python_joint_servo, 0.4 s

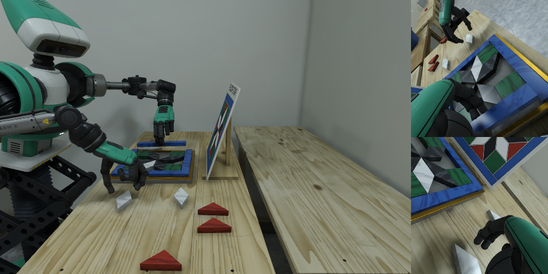R joints -36 76 49 133 76 -58 10, 438 -307 845, 0 0 -100, 92 40 0, 48, tips 15 15 124, 24 78 125, 7 79 125, -10 40 66, -21 39 59. L joints 97 47 -83 108 105 -61 -35, 477 39 865, 4 0 -100, 1 100 0, 20, tips 15 -30 124, 23 -65 125, 6 -65 125, -10 -42 56, -22 -41 51. Torso joints 155. Base. Camera 652 -926 1155, -1 96 -27, 100 1 0
right.servo_j([-0.632, 1.325, 0.862, 2.322, 1.329, -1.014, 0.168])
right.gripper.move(0.048)
right.move_thumb(0.015, 0.015, 0.124)
right.move_index(0.024, 0.078, 0.125)
right.move_middle(0.007, 0.079, 0.125)
right.move_ring(-0.010, 0.040, 0.066)
right.move_little(-0.021, 0.039, 0.059)
left.servo_j([1.699, 0.821, -1.443, 1.885, 1.828, -1.065, -0.605])
left.gripper.move(0.020)
left.move_thumb(0.015, -0.030, 0.124)
left.move_index(0.023, -0.065, 0.125)
left.move_middle(0.006, -0.065, 0.125)
left.move_ring(-0.010, -0.042, 0.056)
left.move_little(-0.022, -0.041, 0.051)
torso.move(0.155)
base.move(0.000, 0.000, 0.000)

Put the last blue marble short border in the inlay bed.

right.servo_j([-0.631, 1.326, 0.862, 2.324, 1.328, -1.015, 0.173])
right.move_ring(-0.010, 0.040, 0.065)
right.move_little(-0.021, 0.039, 0.060)
left.servo_j([1.694, 0.823, -1.444, 1.887, 1.822, -1.057, -0.607])
left.gripper.move(0.005)
left.move_thumb(0.016, -0.044, 0.121)
left.move_index(0.023, -0.059, 0.124)
left.move_middle(0.006, -0.058, 0.123)
left.move_ring(-0.011, -0.042, 0.056)
left.move_little(-0.021, -0.041, 0.051)
